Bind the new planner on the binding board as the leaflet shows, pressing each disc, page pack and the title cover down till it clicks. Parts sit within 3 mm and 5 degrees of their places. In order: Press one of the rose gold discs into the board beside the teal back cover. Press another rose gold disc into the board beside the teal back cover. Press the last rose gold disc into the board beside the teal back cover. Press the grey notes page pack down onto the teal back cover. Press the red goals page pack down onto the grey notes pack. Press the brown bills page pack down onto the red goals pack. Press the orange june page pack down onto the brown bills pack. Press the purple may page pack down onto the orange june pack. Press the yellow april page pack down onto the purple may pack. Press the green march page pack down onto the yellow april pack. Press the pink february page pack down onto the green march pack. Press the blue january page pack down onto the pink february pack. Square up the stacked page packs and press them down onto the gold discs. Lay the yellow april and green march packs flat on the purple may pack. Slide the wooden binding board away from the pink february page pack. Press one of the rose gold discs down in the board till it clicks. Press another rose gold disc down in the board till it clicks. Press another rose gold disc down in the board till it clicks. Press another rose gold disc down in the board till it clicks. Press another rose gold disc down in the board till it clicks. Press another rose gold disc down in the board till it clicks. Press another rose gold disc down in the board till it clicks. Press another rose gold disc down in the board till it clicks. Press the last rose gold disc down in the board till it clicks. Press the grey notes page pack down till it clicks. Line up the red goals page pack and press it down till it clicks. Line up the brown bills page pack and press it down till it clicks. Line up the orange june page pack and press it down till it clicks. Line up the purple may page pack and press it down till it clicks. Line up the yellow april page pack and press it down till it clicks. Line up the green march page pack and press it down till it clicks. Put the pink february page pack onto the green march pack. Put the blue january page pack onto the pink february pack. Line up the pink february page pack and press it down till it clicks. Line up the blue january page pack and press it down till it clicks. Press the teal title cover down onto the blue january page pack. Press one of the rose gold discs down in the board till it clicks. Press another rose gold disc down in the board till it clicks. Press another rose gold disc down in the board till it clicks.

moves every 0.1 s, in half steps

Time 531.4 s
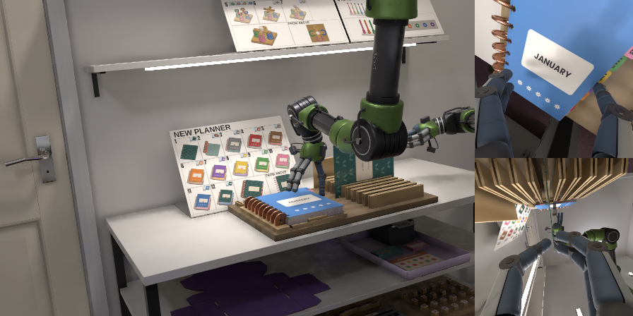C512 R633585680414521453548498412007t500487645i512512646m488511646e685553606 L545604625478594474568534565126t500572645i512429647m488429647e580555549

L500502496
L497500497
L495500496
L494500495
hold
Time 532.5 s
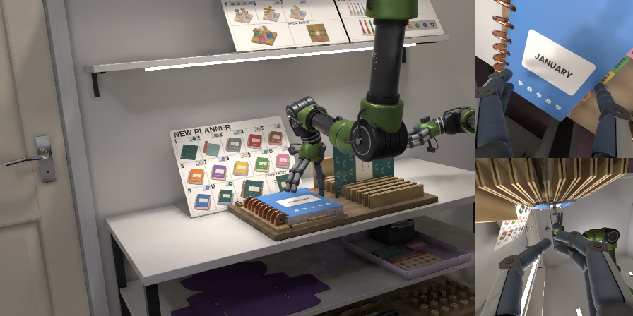C512 R633585680414521453548498412007t500487645i512512646m488511646e685553606 L544605625478594474568534565126t500574645i512429647m488429647e579555549

L503498499
L505494503t500496501
L510492516497502501500t500496501
L514492533494508499500t500497501
L505494551488518497500t500501500
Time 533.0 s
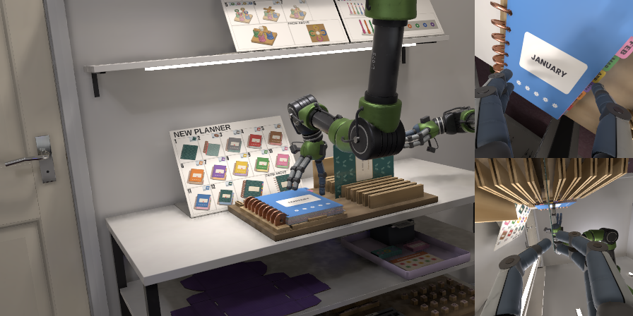C512 R633585679414521453548499412007t500487645i512512646m488511646e685553606 L546604628477593473570535562124t500570646i512429647m488429647e579554551

L491498562485524495500
L480502559485524493500t500502499
L477508549489520495500
L481510531493512497500
L488510516
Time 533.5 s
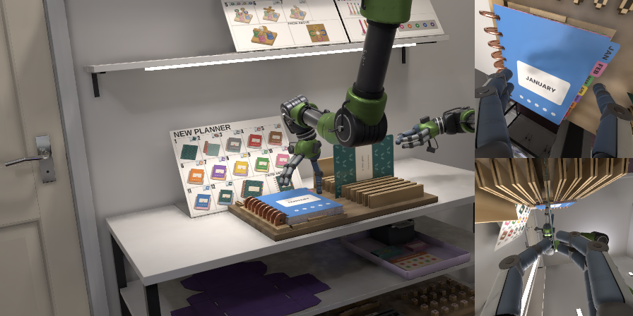C512 R633585680414521453548498412007t500487645i512512646m488511646e685553606 L543605639476591467579538548126t500572645i512429647m488429647e573550567

L493506506
hold
hold
hold
L511500476
L520502456
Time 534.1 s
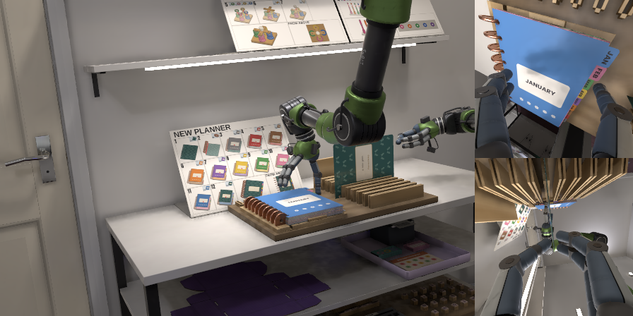C512 R633585680414521453548498412007t500487645i512512646m488511646e685553606 L542606639476591468579538548126t500572645i512429647m488429647e573549568

L518502456
L506500472
L497498488
L492498494501500498500
hold
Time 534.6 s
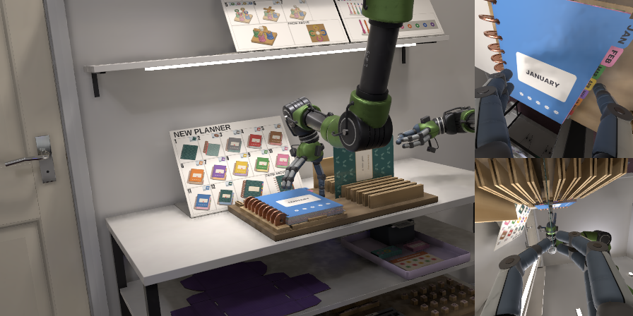C512 R633585679414521453548499412007t500487645i512512646m488511646e685553606 L544606633476592468579538548126t500573645i512429647m488429647e575551562

hold
L504500500
L512500499
L520502481
L526504457
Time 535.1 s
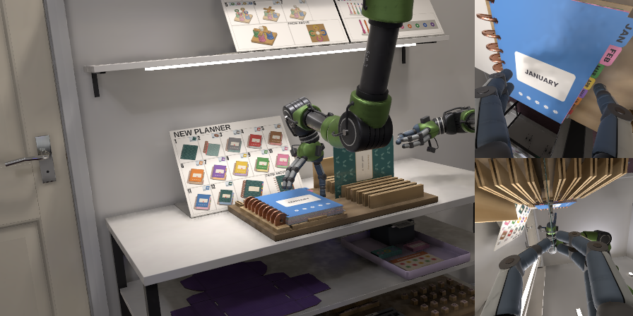C512 R633585680414521453548498412007t500487645i512512646m488511646e685553606 L545606633477592468580537548126t500573645i512429647m488429647e575552561

L531506437
L531506433
L519504449
L504502471
L494500489
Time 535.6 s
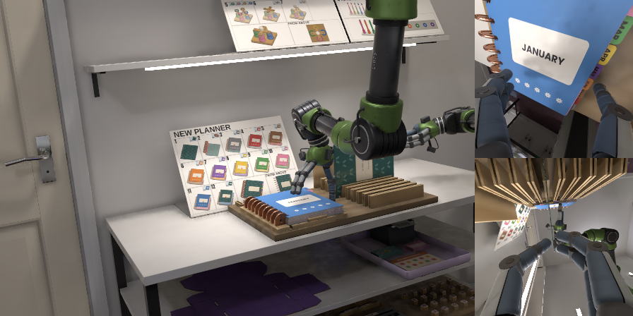C512 R633585679414521453548499412007t500487645i512512646m488511646e685553606 L550607622476592468580537548126t500573645i512429647m488429647e580555550

L492500494
hold
L499498497
L506498501
L512498499
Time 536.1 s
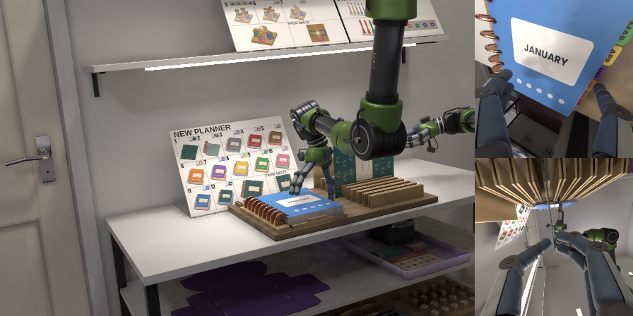C512 R633585680414521453548498412007t500487645i512512646m488511646e685553606 L549607621477592468580537548126t500573645i512429647m488429647e579555550

L520502481
L526504457
L531506437
L528506434
L518504451
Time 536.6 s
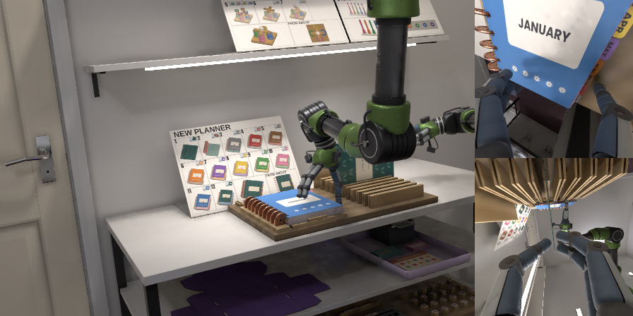C512 R633585680414521453548498412007t500487645i512512646m488511646e685553606 L554608613476592468580537548126t500573645i512429647m488429647e583556541

L504502471
L494500489
L492500494
hold
hold
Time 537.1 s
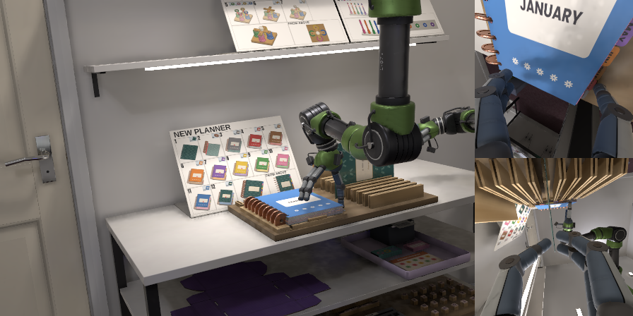C512 R633585680414521453548498412007t500487645i512512646m488511646e685553606 L554608610477592468580537548126t500573645i512429647m488429647e584556538

hold
L506500501
L509500509
L499496530
L482494553
